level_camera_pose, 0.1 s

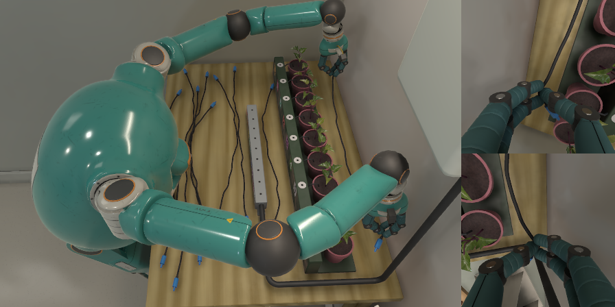R 365 849 437, 24 97 -6, 97 -23 4, 0, tips 0 -9 146, 12 2 146, -12 1 147. L 342 852 1026, 22 97 6, -95 23 -19, 0, tips 0 11 146, 12 -1 147, -12 2 146. Base. Camera 1009, 0 78 62, 100 1 0
R591712359524597494597477504000t500500500i500500500m500500500 L585713506522597506405523481000t500500500i500500500m500500500 B500500500

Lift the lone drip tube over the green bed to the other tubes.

R589702359533594494594467503000t500528482i500481489m500477486 L584703506532594507407533481000t500486494i500511495m500508496
